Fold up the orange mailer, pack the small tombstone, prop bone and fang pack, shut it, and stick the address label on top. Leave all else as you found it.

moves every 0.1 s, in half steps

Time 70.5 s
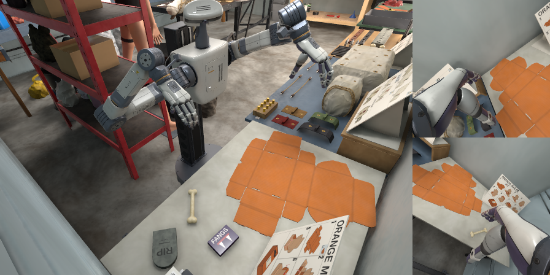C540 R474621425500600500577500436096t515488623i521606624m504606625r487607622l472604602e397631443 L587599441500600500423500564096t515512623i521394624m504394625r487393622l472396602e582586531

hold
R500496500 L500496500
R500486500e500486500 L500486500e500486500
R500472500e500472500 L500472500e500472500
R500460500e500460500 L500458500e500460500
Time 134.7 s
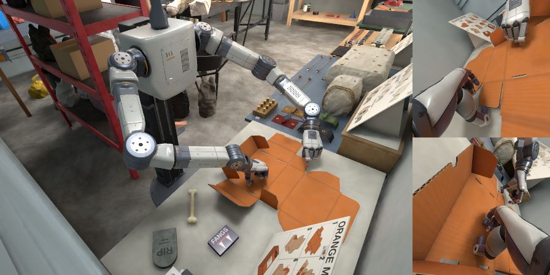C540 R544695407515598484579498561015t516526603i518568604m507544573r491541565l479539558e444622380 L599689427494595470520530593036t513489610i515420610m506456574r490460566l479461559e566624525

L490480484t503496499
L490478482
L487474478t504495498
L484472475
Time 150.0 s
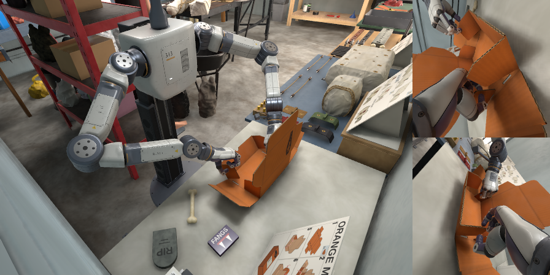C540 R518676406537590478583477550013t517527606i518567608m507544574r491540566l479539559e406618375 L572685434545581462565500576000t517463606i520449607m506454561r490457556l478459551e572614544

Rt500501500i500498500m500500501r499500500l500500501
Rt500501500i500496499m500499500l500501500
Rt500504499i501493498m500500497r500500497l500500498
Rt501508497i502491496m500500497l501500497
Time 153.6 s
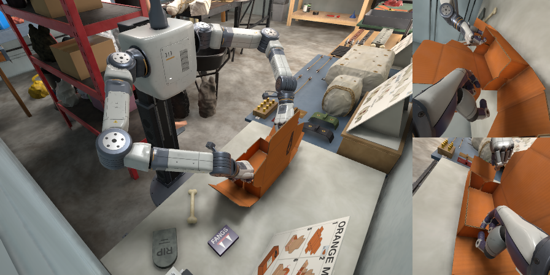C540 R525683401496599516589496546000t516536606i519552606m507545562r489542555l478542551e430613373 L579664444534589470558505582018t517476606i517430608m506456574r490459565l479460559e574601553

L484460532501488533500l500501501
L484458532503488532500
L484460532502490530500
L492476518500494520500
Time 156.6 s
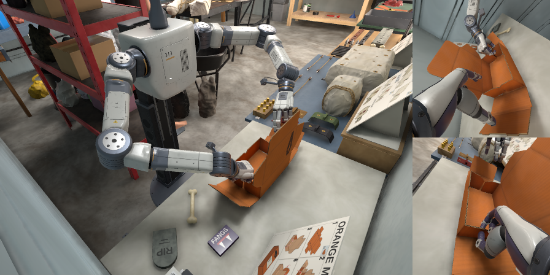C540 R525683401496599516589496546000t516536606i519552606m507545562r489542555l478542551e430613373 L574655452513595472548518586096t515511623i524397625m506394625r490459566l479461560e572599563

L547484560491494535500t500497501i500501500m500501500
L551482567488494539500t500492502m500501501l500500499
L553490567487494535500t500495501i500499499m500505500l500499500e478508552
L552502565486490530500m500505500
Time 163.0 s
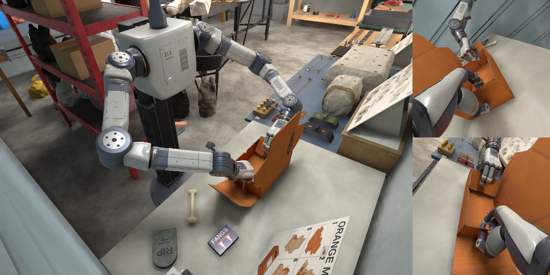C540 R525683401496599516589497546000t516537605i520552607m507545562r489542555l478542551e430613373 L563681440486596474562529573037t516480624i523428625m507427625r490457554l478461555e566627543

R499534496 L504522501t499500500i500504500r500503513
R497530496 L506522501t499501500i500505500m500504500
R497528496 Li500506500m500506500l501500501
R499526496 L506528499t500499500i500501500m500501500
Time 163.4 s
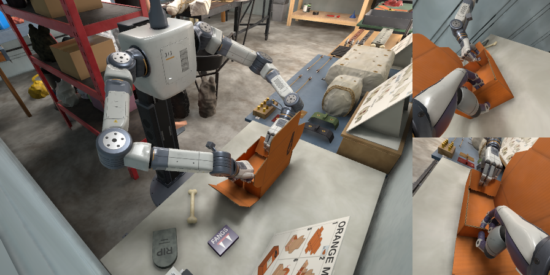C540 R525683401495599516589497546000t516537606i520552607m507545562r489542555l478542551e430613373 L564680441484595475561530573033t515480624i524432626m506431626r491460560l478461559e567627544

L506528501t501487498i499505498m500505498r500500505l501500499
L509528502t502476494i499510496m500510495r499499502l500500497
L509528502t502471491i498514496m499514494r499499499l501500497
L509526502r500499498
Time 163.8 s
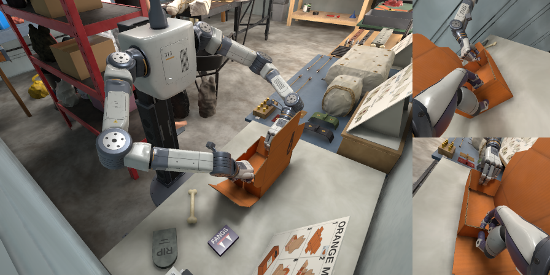C540 R525683401495599516589497546000t516537606i520552607m507545562r489542555l478542551e430613373 L564680441484595475562529573019t515472623i523439623m506438623r490457560l479461557e567627544

L509526502t503473491i499510497m499510497r500499498l501499498
L511524504t503473490i499511497m500510497l500500498
L511518504500498508500l500500498
L511512504496498511500l500500498
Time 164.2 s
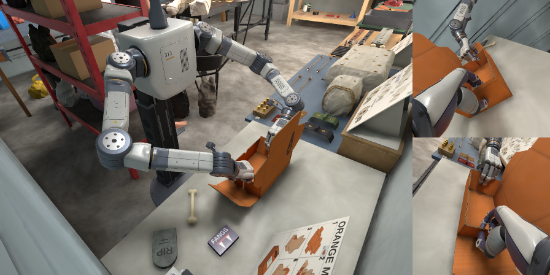C540 R525683401495599516589497546000t516537606i520552607m507545562r489542555l478542551e430613373 L564680442483596476562529573016t515470623i523440624m506439624r490455558l479460555e567627544

L511508504493498514500i499511496r500501499l500499498
L511504504493498514500t503472490i499515495m499514494l500499498
L509502504
Li498516494m499516493l500499498
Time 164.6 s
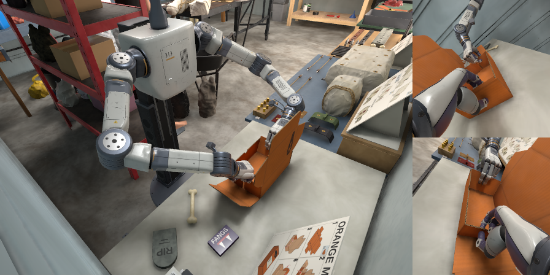C540 R525683401495599516589497546000t516537606i520552607m507545562r489542555l478542551e430612373 L565680442478593472560536571015t515469623i524440625m505439625r489455558l478459552e565628545

hold
R497524496
hold
hold
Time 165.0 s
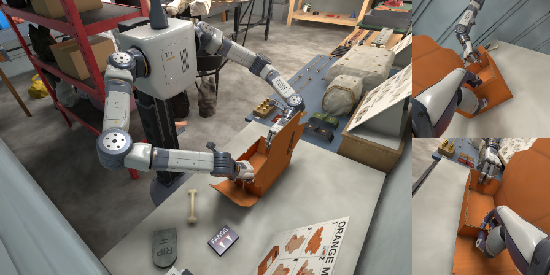C540 R525683401495599516589497546000t516537606i520552607m507545562r489542555l478542551e430612373 L565680442477593472560536572014t515469624i524440625m505439625r490455557l478459551e565628545

L506508499509498494500t503475491i497513495m501513494r500501499e509484496
L504512497519498486500t503481494i497510496m501510495l500499500e516470488
L503516495527498480500t502486496i498508497m500509496r500501499
L501520496528498480500t502485495i498510496m499510495
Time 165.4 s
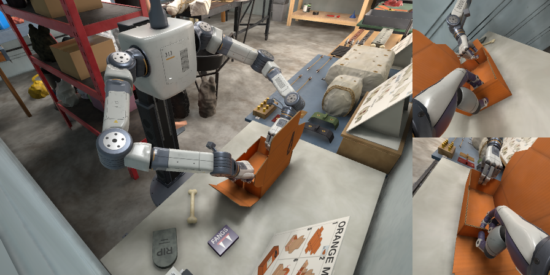C540 R525683401495599516589497546000t516537606i520552607m507545562r489542555l478542551e430612373 L565680442487598483562521576013t516469624i523441624m506440624r490456556l478458551e568624543

L504520497525500483500t503475490i498514495m499514493r500501500
L504518499521500485500t503473489
L506516499518500488500
L506514501516498490500m499512495
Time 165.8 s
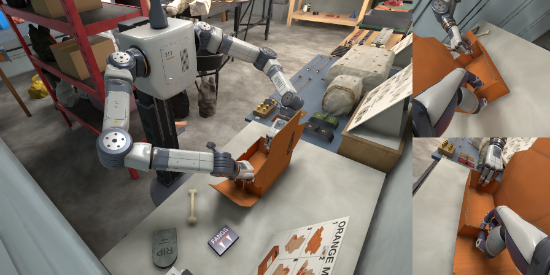C540 R525683401495599516589497546000t516537606i520552607m507545562r489542555l478542551e430612373 L565681442498600496563505577009t515467623i523443624m506443623r490457555l478458551e570619539

L508512500504500499500
L509510502490500510500
R498524498504502507500 L509506504483500516500
L511504504481498518500
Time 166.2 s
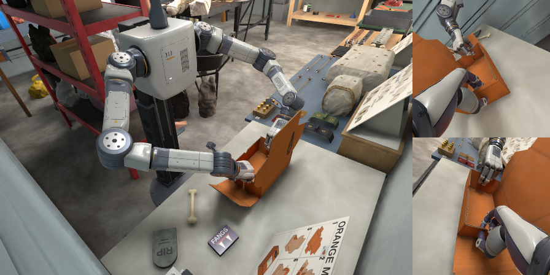C540 R525683401495599516589497546000t516537606i520552607m507545562r489542555l478542551e430612373 L565681442492599489563513576009t515467623i523443624m506443623r490456556l478458551e569621540

L511504504480498521500
L511502504478498521500
L509502504478498521500
L509500504480498521500
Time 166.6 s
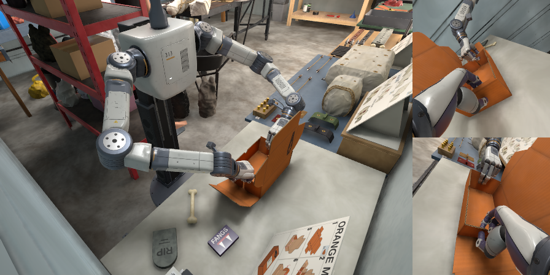C540 R525683401495599516589497546000t516537606i520552607m507545562r489542555l478542551e430612373 L565680442481595475561531573009t515467623i523443624m506442624r490456557l478458551e567626544

L509500502487498515500e494512511
hold
hold
hold
L504516497500498502500t504476490
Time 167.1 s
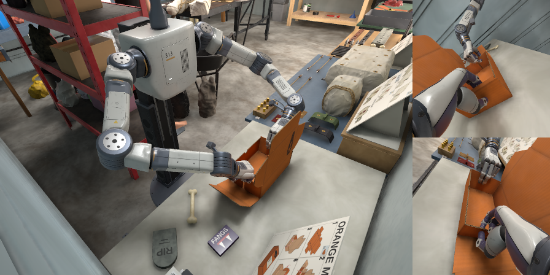C540 R525683401495599516589497546000t516537606i520552607m507545562r489542555l478542551e430612373 L565680443478593471560536572010t515467623i523443624m506442624r490456557l478458551e566627545

L504528497502498502500t504479492i498510496m500511494
L504536497506498499500t504481494i499508497m500509495
L504544497510498498500t502482494i499506498m500507497
L502550498512498498500t501483494m500506497
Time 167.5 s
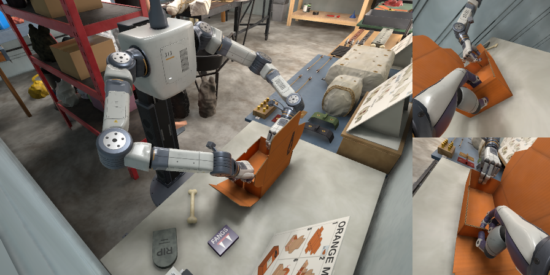C540 R525683401495599516589497546000t516537606i520552607m507545562r489542555l478542551e431613373 L565680442481594472561534572010t516468624i523443624m506443624r489456556l478458551e566627545

L502556498512498500500t501484495
L502556498511500504500i499505498m499505497
Lt500485495
Lt500486496i500501499m500502499
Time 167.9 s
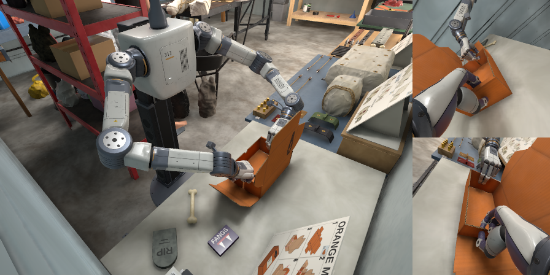C540 R524683401494598517589498545000t516538606i520552607m507545562r489543555l478542551e431613373 L565681442485595474562530573006t516467623i522447623m506446623r489456556l478458551e567626544

hold
Lt500487496
L502554498t500489497i500501500m500501500
L502556498t500490498i500500501m499500500
Lt500491498
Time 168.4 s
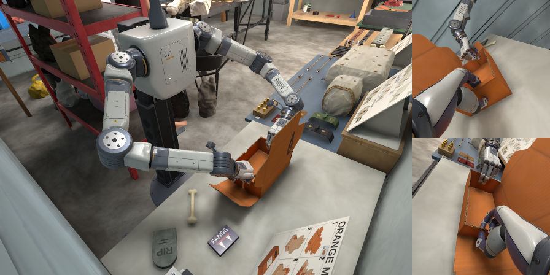C540 R524683401494598517589498545000t516538606i520552607m507545562r489543555l478542551e431613373 L565681442485595474562530572007t516467623i523446624m506445623r489456556l478458551e567626544

L502558498t500492498i500499500
R502524498 Lm500499500
L500560500t500492498
hold
Lt500492498
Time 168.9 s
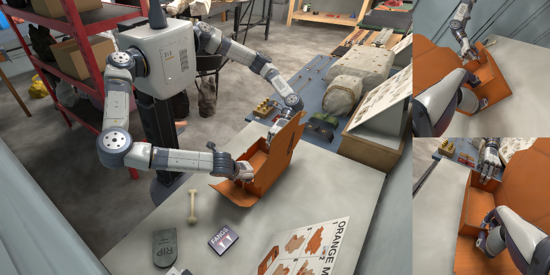C540 R524683401494598517589498545000t516538605i520552607m507545562r489543555l478542551e431613373 L565681442485595473562530572009t516468623i523445624m506444623r489456556l478458551e567627544

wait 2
Lt500492498
hold
R509508494500500502500 L509508494500500502500
hold
Lm500501500
Li500501500
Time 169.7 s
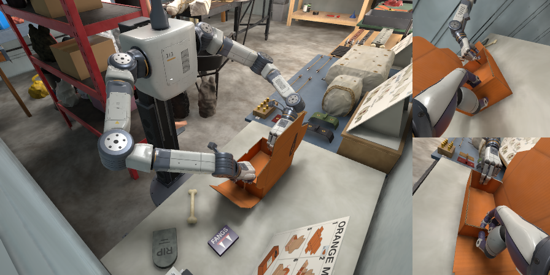C540 R525683400494598517589498546000t516538605i520552607m507545562r489543556l478542551e431613373 L567681441486595472562530572009t516468623i523444624m506443624r490457556l478458551e567627545

L498510498
Li500502500
R498512502t504514492i502489492 L496518501505500503500
R491520506503502504500t503511494i501491494 L489540506510500508500
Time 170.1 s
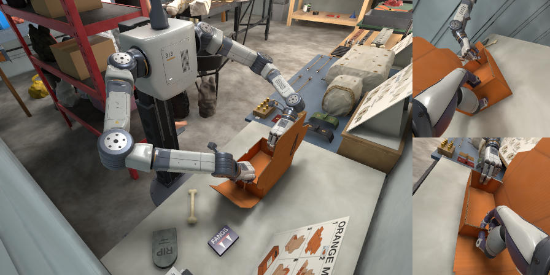C540 R525683400494598517589498546000t516538605i520552607m507545562r489543556l478542551e431613373 L567681441486595473562530572009t516468623i523445624m506444624r490457556l478458551e567627544

R486526509506504507500t503509496i501493496 L484558512513498512500
R488526511t504507497i501494496 L484562512
Rt504505499i500495497 L486564511
R498524502 L488564511510502508500
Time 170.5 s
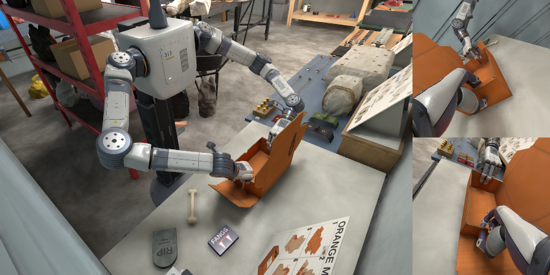C540 R524683401493598519590498544000t515538605i520553607m507545562r489543556l478542551e430613373 L566681441484595474560530574009t515469623i523446624m506444624r490456556l478458551e566627544

Rt503505498i500496498
hold
Rt503505498i500497498
hold
hold
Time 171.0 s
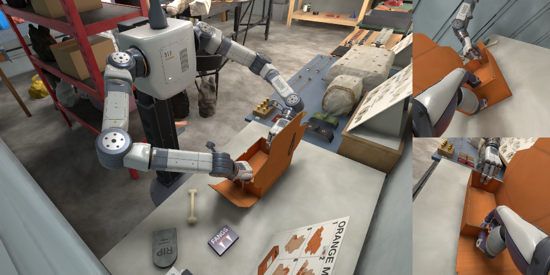C540 R523683401493598518590498544000t515538605i519553607m507545561r489543556l478542550e430613373 L566681441484595473561531573009t515469623i523446624m506444624r490456556l478458551e566627544

L493548508509502512500t501494499
L495530505505504515500t500499500r500500501
L494512501502506518500t500502500i500498500m500498500e496506491
L495502497499504515500t500504500i500496500m500496500
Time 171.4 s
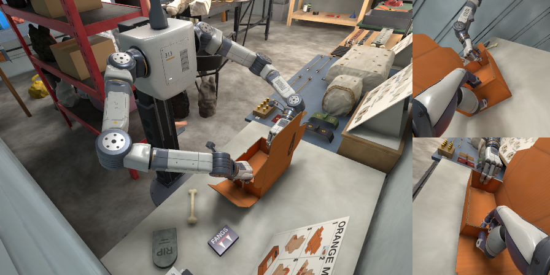C540 R523683401493598518590498544000t515538605i519553607m507545562r489543556l478541550e429613373 L565681442479594473561534572010t514470624i523445624m506444623r490456557l478458551e566628544

L497512495t501504500i500495500m500494500
L499530494503500504500i500496500m500496500
L500546498508500498500t501501500r500500499
L500556498513500495500t501503500i500493501m500494501r500501502l500501501
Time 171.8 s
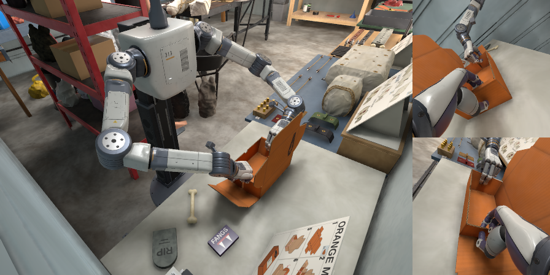C540 R523683401493598518590498544000t515538605i519553607m507545562r489543556l478542550e430613373 L564681441477593472560536571021t514475624i523440624m506438624r490456556l478458551e565629543

L500554498514502497500t501504500i501492501m500493501r500504504l500501502
L497554496512502500500t501506500i501491501m500492501r500503510l501502506
L495554497t500503501i501494501m500494501r500503512l501501503
L495554495t500502500i500494500m501494500l501501505
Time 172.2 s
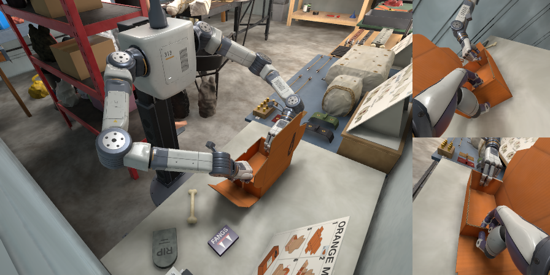C540 R523683401493598518590498544000t515538605i519553607m507545562r489543556l478542550e430613373 L564681441483595473562532572036t515481624i524430625m506430625r490460556l478460555e566628543

L492556493m501496500r500501512l501501504
L490556492514502507500i500497500r500500513l501501503
L490556492r500499514
L491554494t500498500i500501500r500497513l501500501
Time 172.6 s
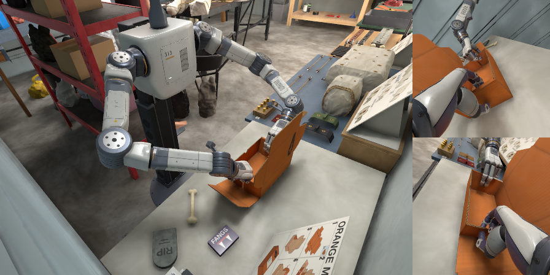C540 R523683402493598518590499544000t515538605i519553607m507545562r489543556l478542550e430613373 L564681440483595473561532573040t515481624i524426626m507426625r490463558l478461558e566628543

L493540495t500494500i500503500m500502500r500497508l501500500
L493526495t501489499i499505499m499505499r499497504l500499498
L495524495t501481496i499509498m499509498r499497502l501500497
L495524497t502473491i499514496m499514496r499498500l501500497
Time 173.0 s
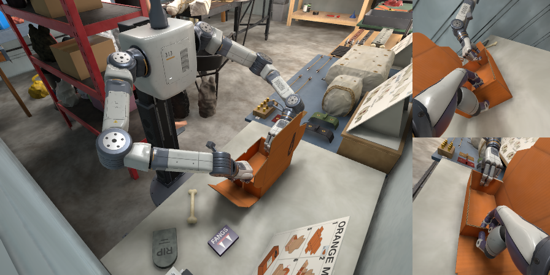C540 R524683402493598518590498544000t515537605i519553607m507546562r489543556l478541550e430613373 L564681441482595475561531573030t515475624i523430625m506429624r490460558l478460558e566627543

L497524496t503473490i499512497r500498500l501499498
L498522498t503472490i499509498m500509497r500499499l500500498
L500522498t503471490i499506499m500505499r500500499l500500498
L500522498t503471490m500505499l500500498
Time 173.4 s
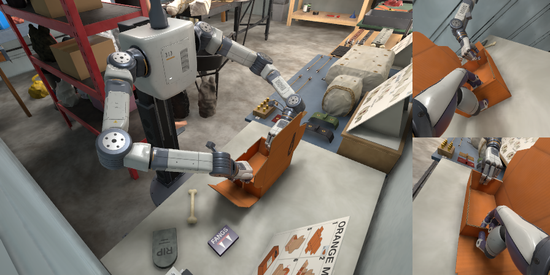C540 R524683401493598518590498544000t515537605i519553607m507546562r489543556l478541550e430613373 L565681441482596477562529573014t515471623i522442622m506442621r490456557l479460555e566627542

L500522500i500506499r500501499l500499498
Lt504471489l500499498
L502520502m500505498
L502520502l500499498
L505516503500500508500i499506497
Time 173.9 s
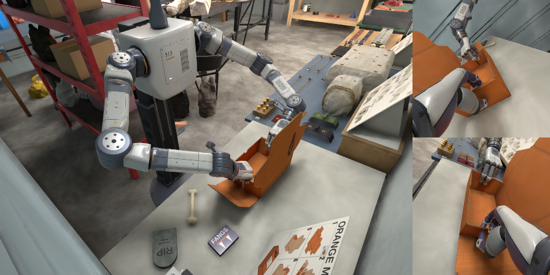C540 R523683401493598518590498544000t515538605i519553607m507545562r489543556l478541550e430613373 L565681442481596478562529573013t515470624i523442623m506441622r490456557l478459552e566627542

L505510503496498511500i499507497m500506498
L505504503492498512500e498506509
L505500503492498512500
Lt504470488i498511496m499510496
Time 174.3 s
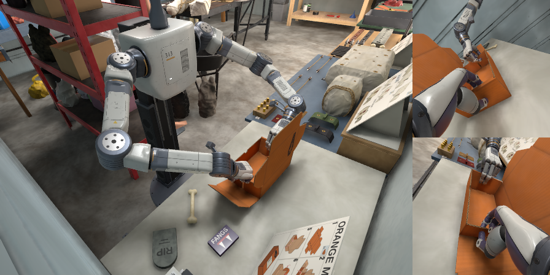C540 R524683401493598518590498544000t515537605i519553607m507546562r489543556l478541550e429613373 L565681442477594473561535571012t515469623i523442623m506441623r490456557l478459551e566628543

Lm499511495
Li498512496
L502502500i499511496
Lt504471488
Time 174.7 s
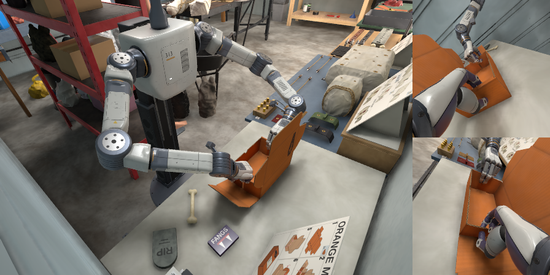C540 R524683401493598518590498544000t515537605i519553607m507546562r489543556l478541550e429613373 L565681442476593473560536571010t515468624i522444623m506443623r490456557l478459551e566628543

hold
Lt504470488i498511496m500511496
hold
L502504498506500499500t502484495i499505498m500505498r500500499
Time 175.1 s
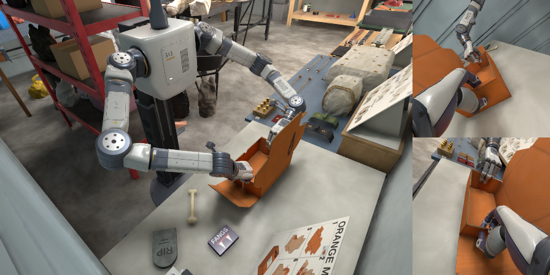C540 R524683401493598518590498544000t515537605i519553607m507546562r489543556l478541550e429613373 L565681442476593473560536571009t515468624i522444624m506443623r490456557l478459551e566628544

L499510496514500491500t500500499i501500500m499499499r500499500
L497514495523498483500t500500499r500500501
L495518495528498480500r500500501
L495520497527500480500t501488498i500500501m501501501r500504509l501502508
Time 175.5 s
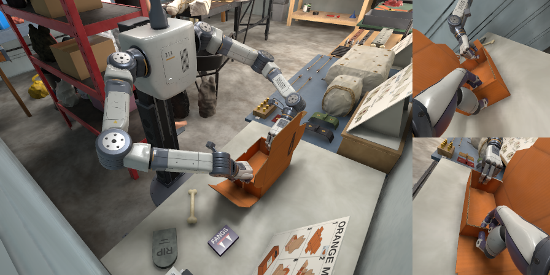C540 R524683401493598518590498544000t515537605i519553607m507546562r489543556l478541550e430613373 L565681442486598484562521575011t515469623i523443624m505442622r490456556l478459550e568623542

L497520496523500483500t503476493i499505498m501506499r500503506l501502506
L500520498520500488500t504468488i498511496m500510496r500501503l501500502
L500520498520502490500t504471488i498512495m499511495r500499499l501499498
L500518498513502495500i498513495m499513494r500499499
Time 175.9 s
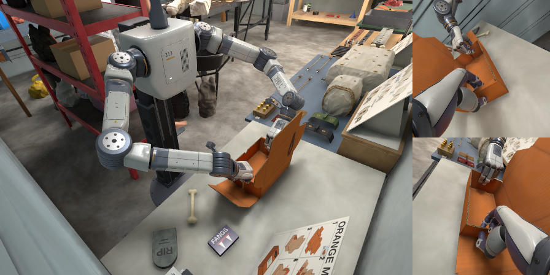C540 R524683401493598518590498544000t515537605i519553607m507546562r489543556l478541550e430613373 L565681442497600496564505577007t515464624i523443624m506442624r490458558l479460555e570619538

L502516500499500506500i498513494r500499499l500499498
L502512502487500517500t504472487i498510495m500510495l500499498
L504510501482500520500i498509496m499508496r500500499
L504508501480500521500e490522520
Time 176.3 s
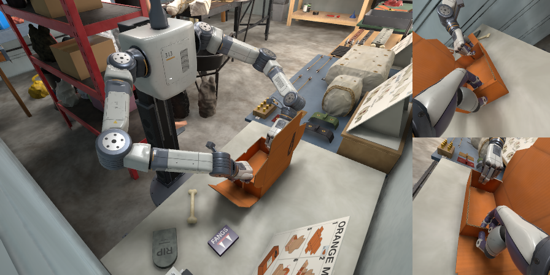C540 R524683401493598518590498544000t515537605i519553607m507546562r489543556l478541550e429613373 L565681442492599492564511576004t514465624i522446623m507445623r490456557l478459552e569621540

L504506501480498523500
L502504502480498523500t505471487l500500499
L502504500478498523500
L502502500483498518500
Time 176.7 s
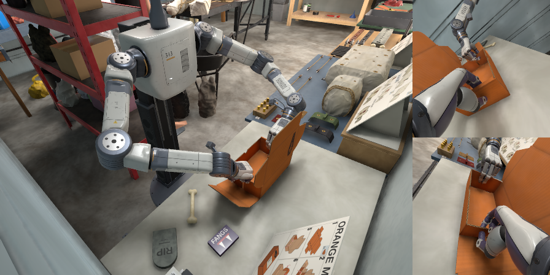C540 R524683401493598518590498544000t515537605i519553607m507546562r489543556l478541550e429613373 L565680443479595476561531573005t514464624i522445624m505444624r490456557l478459551e567626544

L502502498490498512500
Lm500510494r500500498
hold
hold
L499516494500500502500t504475490i499509496m500509495
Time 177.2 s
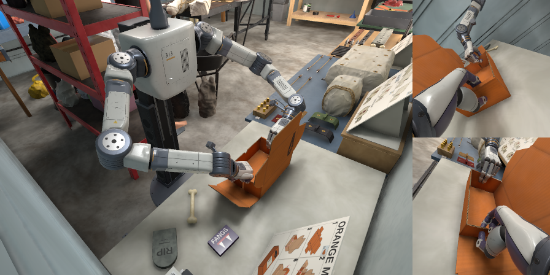C540 R524683401493598518590498544000t515537605i519553607m507546562r489543556l478541550e429613373 L565680443476593472560537572005t514464624i522445624m506444624r490456557l478459551e566628545

L498530492502500502500t504478491i499507496m500508495
L496538493506500499500t504480492i499506497m499507496
L496544493510500498500t502480493i499505498m499505497
L496550493512500498500t502482493
